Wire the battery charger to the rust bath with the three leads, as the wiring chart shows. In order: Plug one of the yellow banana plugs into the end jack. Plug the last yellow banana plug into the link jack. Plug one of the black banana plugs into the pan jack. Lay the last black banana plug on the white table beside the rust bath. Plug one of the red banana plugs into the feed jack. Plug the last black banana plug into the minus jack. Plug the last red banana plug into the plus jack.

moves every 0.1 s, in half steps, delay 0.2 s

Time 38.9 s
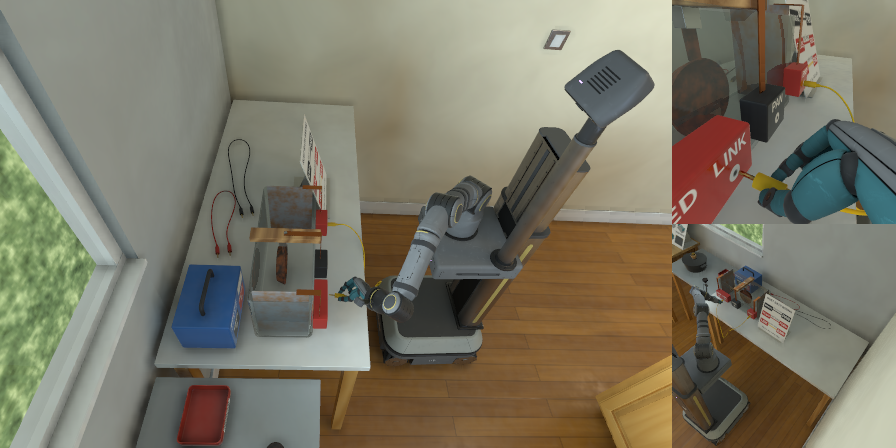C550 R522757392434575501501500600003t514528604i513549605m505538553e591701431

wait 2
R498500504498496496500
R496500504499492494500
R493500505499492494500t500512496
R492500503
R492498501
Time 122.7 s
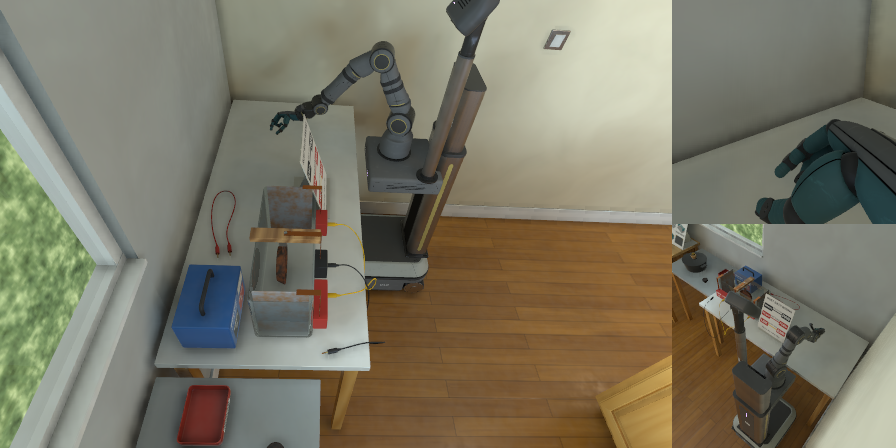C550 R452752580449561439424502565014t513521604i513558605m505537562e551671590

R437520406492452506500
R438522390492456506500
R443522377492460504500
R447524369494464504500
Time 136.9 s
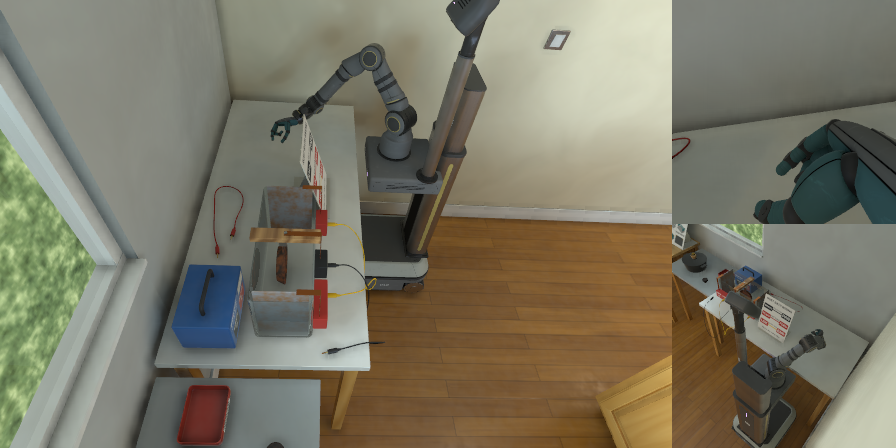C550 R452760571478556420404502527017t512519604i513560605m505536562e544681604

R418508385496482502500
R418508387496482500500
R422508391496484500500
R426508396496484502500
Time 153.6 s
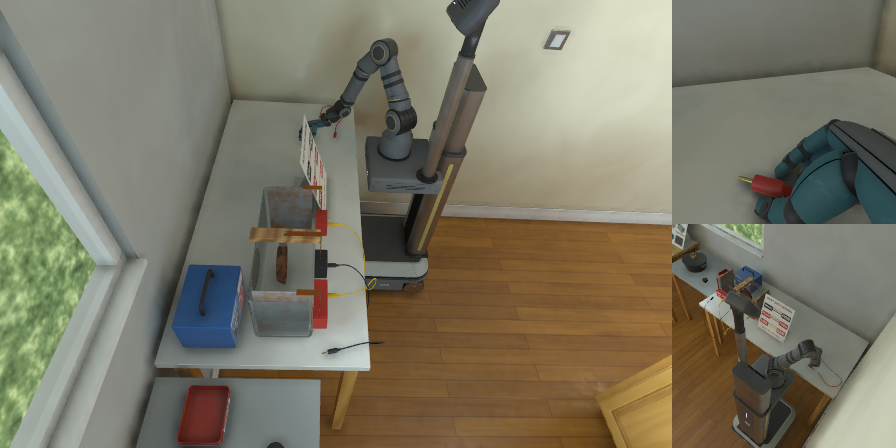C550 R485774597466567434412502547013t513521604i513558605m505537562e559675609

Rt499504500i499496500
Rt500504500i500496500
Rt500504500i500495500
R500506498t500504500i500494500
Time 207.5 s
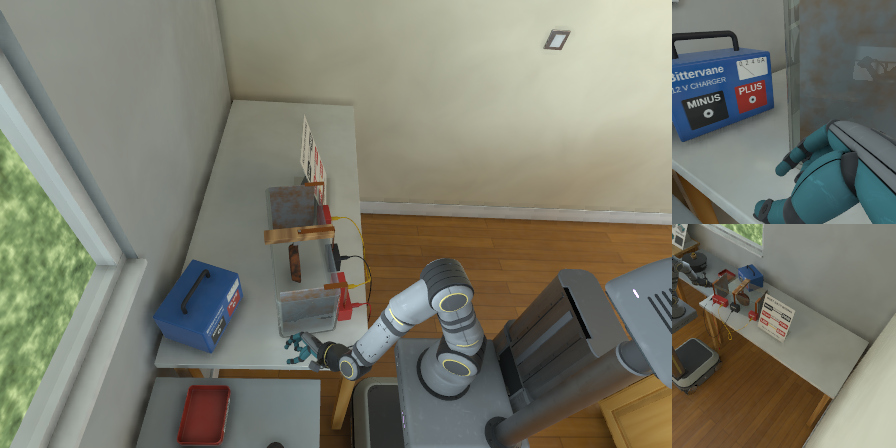C550 R486763349429568483477500597016t512519605i513559605m505537562e567668348

B463495500
B450493500
B441491499
B438491499
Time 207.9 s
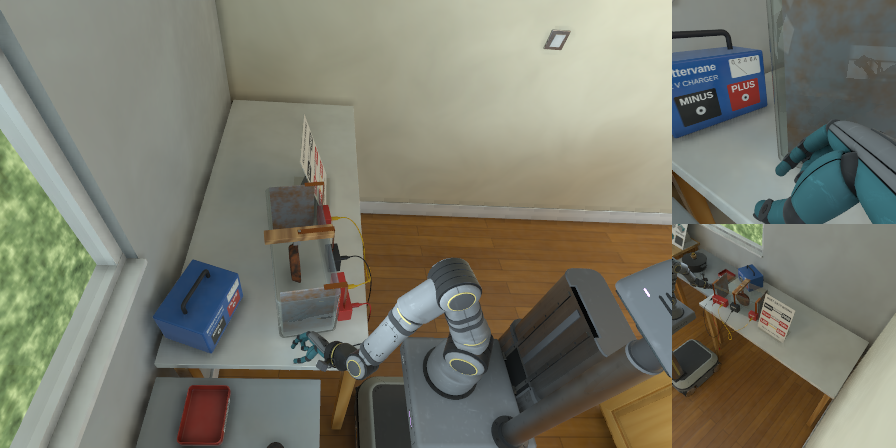C550 R498764351429568483477500597016t512519605i513559605m505537562e580668349

B440491500
B447493500
B458494500
B472496500
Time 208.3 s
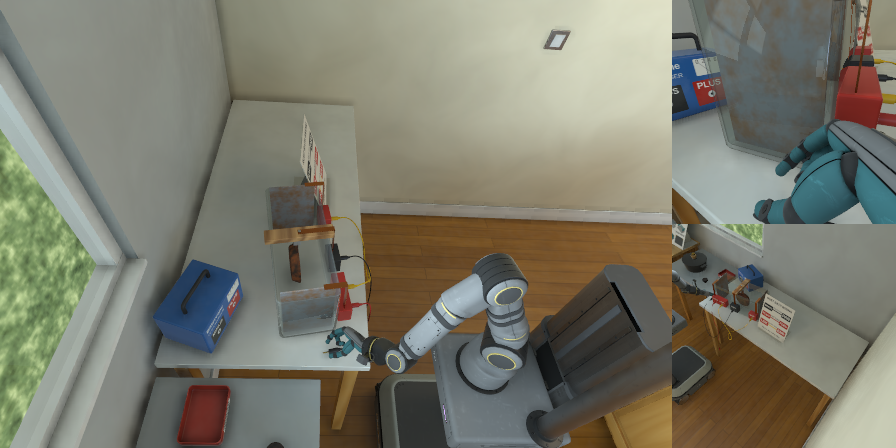C550 R520763354428568483477500597016t512519605i513559605m505537562e603668353

hold
hold
hold
hold
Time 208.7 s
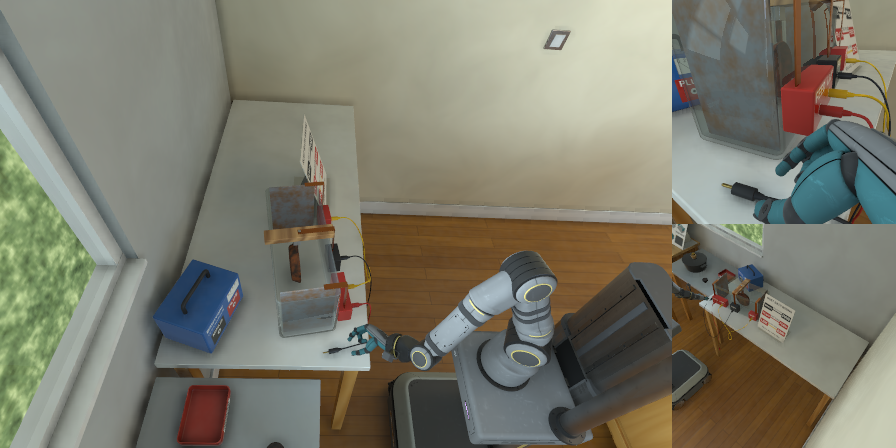C550 R530763356428568483477500597016t512519605i513559605m505537562e610668354

hold
hold
R496502502t500502500i499502501
R486508503t500503499i499500500
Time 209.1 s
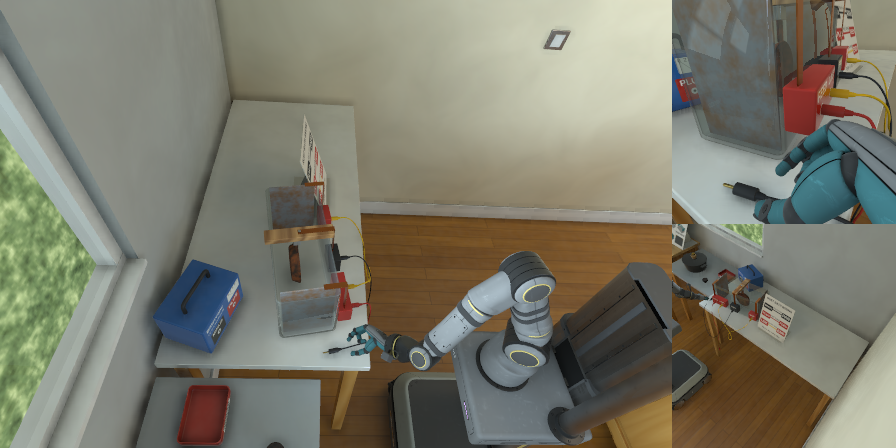C550 R529763356429568483477500597016t512519605i513559605m505537562e610668354

R470516504498500500500t501509498i501494499m500500499
R453524507496500498500t500501500i500498500m500499500
R445532509t500498500m500500501
R452538507496500498500m500500501
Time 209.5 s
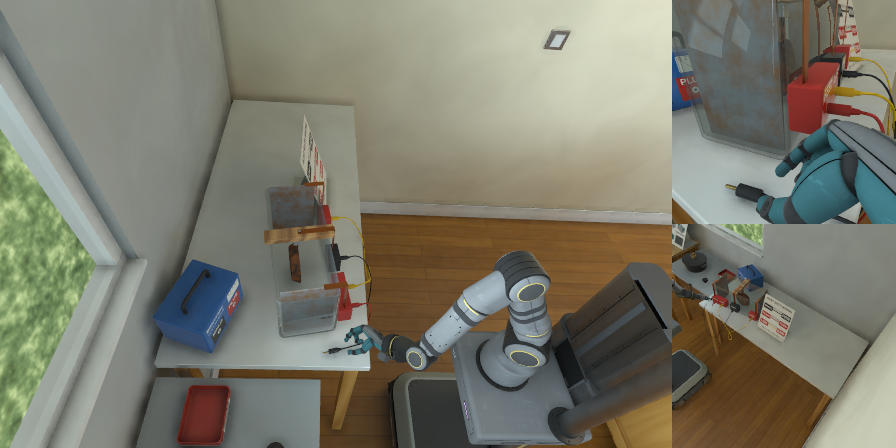C550 R526765356429568483477501597009t513525604i513557605m505536562e606670356

R464540506
R480538503
R492532502
R498520502
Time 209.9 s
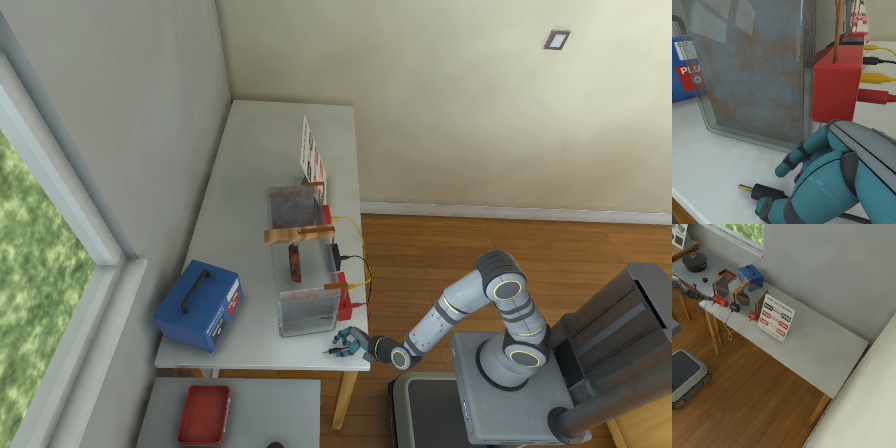C550 R519772357429568481477502597014t513521604i513558605m505536563e598676359

R500510500
hold
Rt500502500i499498500
Rt500504500i499496500
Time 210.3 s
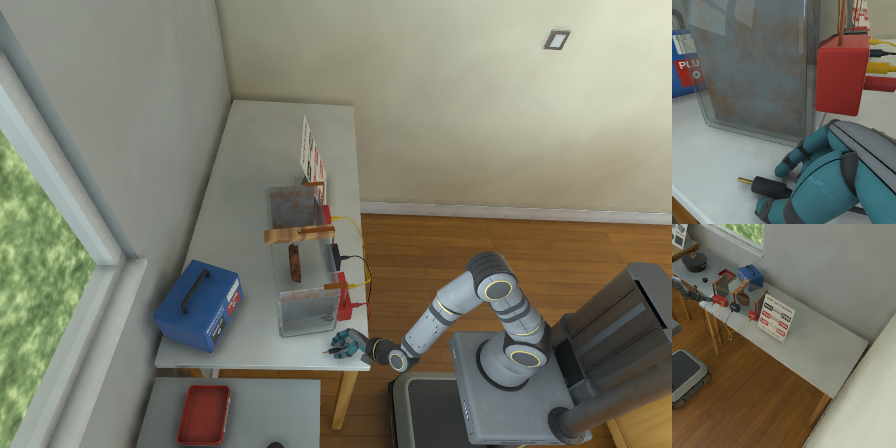C550 R519774357429568482477502597014t513521604i513558605m505536563e596677360

hold
Rt500503501i500495500
Rt500503501i500494500
Rt500503500i500493499
Rt500505500i500492500
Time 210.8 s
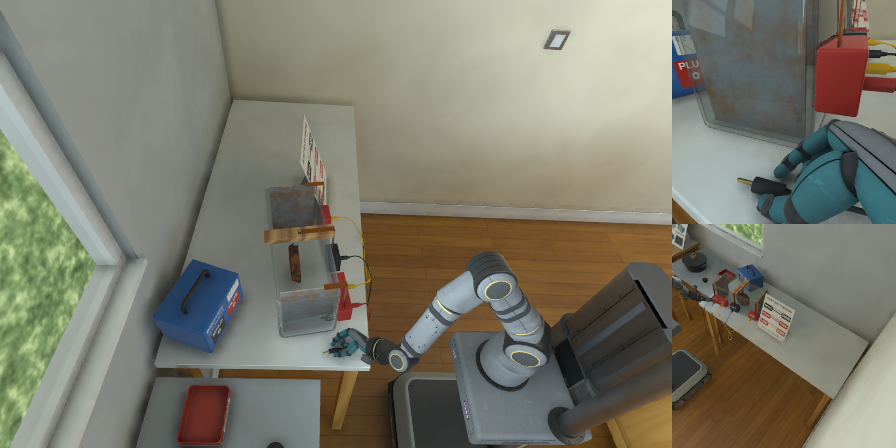C550 R519774358429568482477502597009t513524605i513556606m505536563e597677360

Rt499506499i500492499
Rt499505500i500493500
Rt500509497i501488496m500500499
R498506498t502518492i503479490m500500497
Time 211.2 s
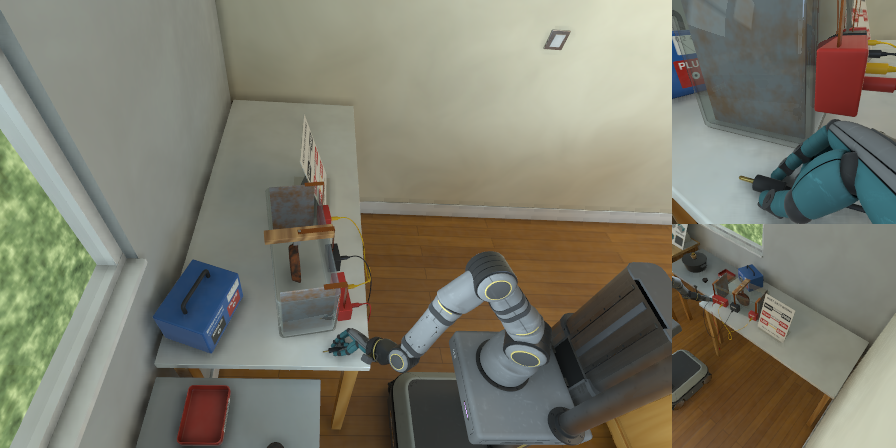C550 R519774357429568482477502597003t513528605i514551607m505536563e597677360

Rt503526487i505472484
Ri504474485m500500497
R498500500t502525489i503474486m500500497
hold
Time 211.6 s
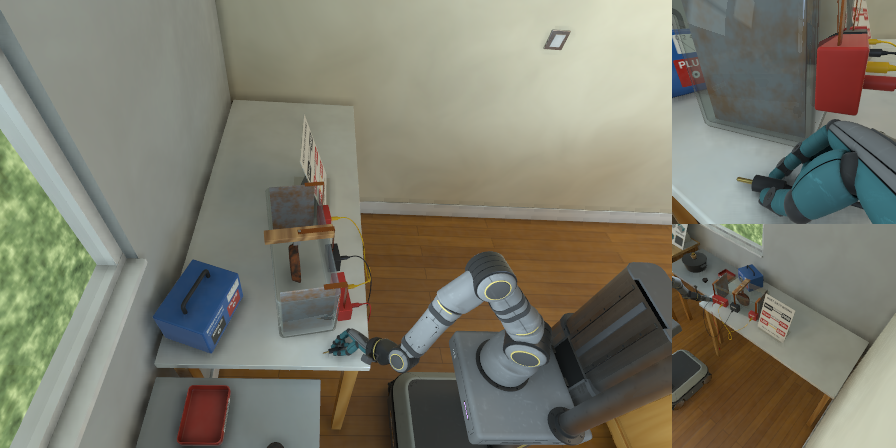C550 R519774357429568482477502597001t514529604i515549606m505537560e596677360

R500500500m500500497
R500500500
hold
Rm500500498
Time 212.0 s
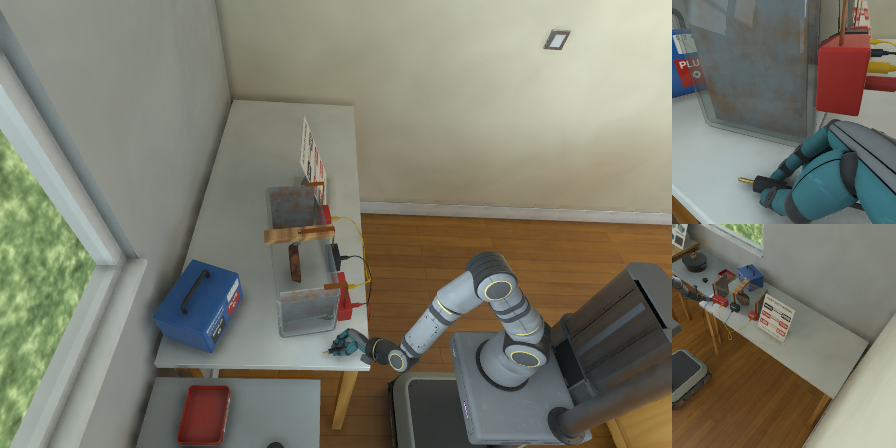C550 R518774357429568481477502597001t513529604i513549605m505537556e597677360

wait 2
R496482500i505475487m500501498
R486464495500504500500
R465450486502514500500t503522490i504477489
R445452473502526500500t502515495i503485494
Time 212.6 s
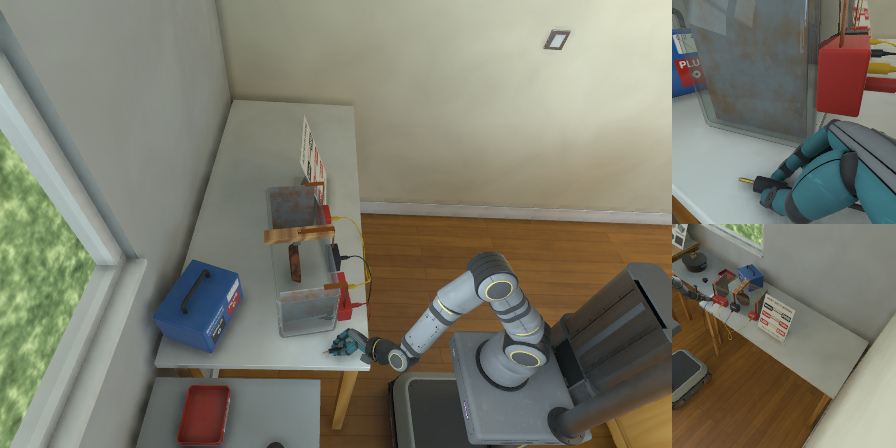C550 R518772357429568482477502597002t513529604i513549605m505538553e598676359

R434466462502534500500t502511496i502488495
R432480458502538500500
R444490463502532500500t502513496i501486495
R457494473502526500500t502512497i501488496
